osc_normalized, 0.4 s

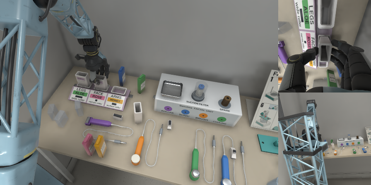R 677 312 109, 4 2 -100, 96 28 4, 33, tips 0 -29 175, 30 27 178, 0 27 178, -30 27 178. Camera 163 -264 831, 56 34 -75, 52 -86 -1

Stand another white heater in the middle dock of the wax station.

[-0.001, 0.000, 0.009, 0.000, 0.000, 0.000, 0.50, 0.000, -0.116, 0.029, 0.000, 0.077, 0.014, 0.000, 0.070, 0.014, 0.000, 0.077, 0.014]
